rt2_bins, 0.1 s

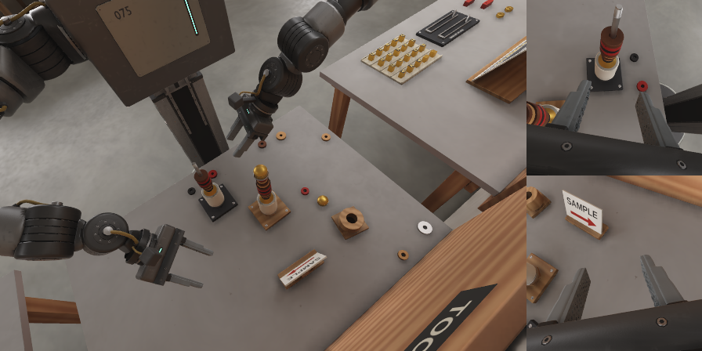R 581 -223 188, 53 47 -70, 67 -75 0, 59. L 374 6 241, -16 -66 -74, -97 24 -1, 53. Base. Camera 788 -123 756, -48 22 -85, 57 81 -11

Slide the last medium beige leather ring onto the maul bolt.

0 128 128 128 128 128 128 119 129 151 126 131 127 129 133 128 128 128
